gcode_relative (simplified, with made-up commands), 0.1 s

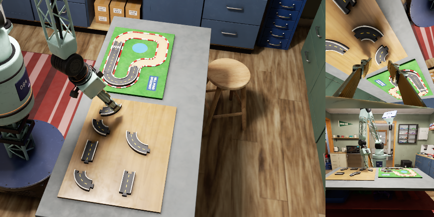R 586 -120 73, 32 34 -88, -72 70 0, 66. Camera 903 -1192 1262, -6 67 -74, 99 14 5

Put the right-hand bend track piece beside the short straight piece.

G91 G1 X-0.7 Y-0.3 Z-1.6
